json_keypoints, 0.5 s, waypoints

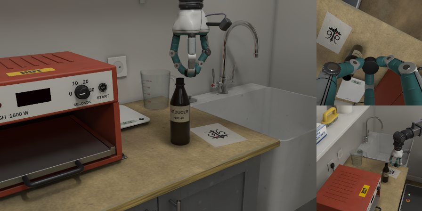R 363 462 238, 0 0 -100, 10 99 0, 22, tips 0 -18 146, 19 11 147, -15 9 146. Camera -254 979 401, 79 -53 -31, -56 -82 -2
{"arm": {"points": [362.5, 461.1, 358.4, 360.6, 440.4, 238.3, 364.9, 482.6, 238.4], "thumb": [0.0, -18.1, 146.3], "index": [19.1, 11.1, 146.5], "middle": [-15.0, 9.0, 145.6]}}

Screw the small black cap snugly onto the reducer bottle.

{"arm": {"points": [414.8, 444.5, 359.0, 412.8, 430.5, 239.1, 418.2, 457.7, 239.0], "thumb": [1.0, -0.1, 137.3], "index": [-4.6, -4.3, 131.6], "middle": [4.4, -1.7, 134.4]}}
